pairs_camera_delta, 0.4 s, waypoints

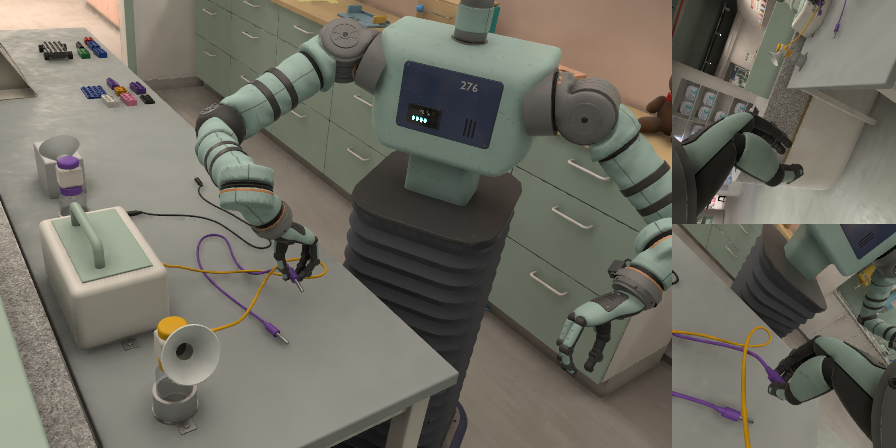R -72 82 1020, -12 87 48, 87 -14 48, 9, tips 12 28 104, 17 50 105, 4 49 105. L 340 195 848, -17 97 19, 91 9 40, 26, tips 13 -20 104, 18 -58 105, 3 -59 105. Base. Camera 708, 11 -86 -51

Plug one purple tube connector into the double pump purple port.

R: position x=-30 y=-25 z=+17 rotation rx=-0.6 ry=+12.7 rz=+11.6 grip=-9 thumb thumb_x=+0 thumb_y=+11 thumb_z=-4 index index_x=+0 index_y=-5 index_z=-2 middle middle_x=+0 middle_y=-8 middle_z=-4 | L: position x=+0 y=+0 z=+0 grip=+1 thumb thumb_x=+0 thumb_y=+1 thumb_z=+0 index index_x=+0 index_y=+0 index_z=+0 middle middle_x=+0 middle_y=+0 middle_z=+0 | base forward=+0 left=+0 turn_left=+0.0
